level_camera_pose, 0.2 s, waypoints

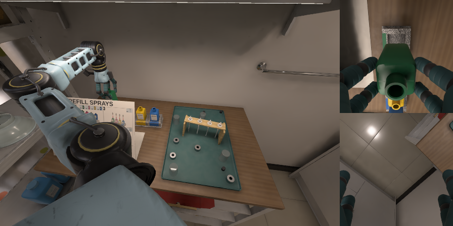R 505 253 40, 0 100 0, -58 0 82, 112, tips 19 -66 131, 19 66 131, -19 66 131, -19 -66 131. L -326 400 583, 1 100 -1, 10 1 99, 43, tips 19 29 131, 19 -30 131, -19 -29 131, -19 30 131. Base. Head 55 43. Camera 608, 0 68 73, 100 0 0
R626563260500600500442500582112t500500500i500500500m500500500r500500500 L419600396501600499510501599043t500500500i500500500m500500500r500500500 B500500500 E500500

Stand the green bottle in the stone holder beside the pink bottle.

L417610396500600499517500599028t500490498i500517495m500517495r500483495
